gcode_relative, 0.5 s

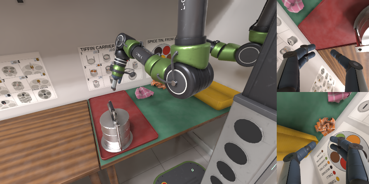R 513 -164 248, 58 0 -82, 61 66 43, 36, tips 0 -27 145, 12 26 146, -12 26 146. L 417 334 250, 49 9 -87, -74 57 -36, 40, tips 0 29 146, 12 -28 147, -12 -28 146. Base. Camera -228 466 570, 80 -33 -50, -40 -92 -4

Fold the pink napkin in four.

T1 G91 G1 X16.2 Y11.4 Z-10.5 A11.4 B0.8 C-15.4 S40.2
T2 G91 G1 X25.1 Y-15.9 Z-11.1 A-9.2 B-1.9 C15.3 S39.5
